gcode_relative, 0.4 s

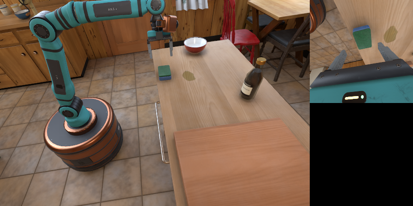R 660 385 1040, 23 -25 -94, 75 66 1, 95. Camera 1148 -213 1480, -49 50 -72, 78 62 -10

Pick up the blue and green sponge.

G91 G1 X6.6 Y-1.4 Z-15.7 A0.0 B0.0 C-0.5 S94.6
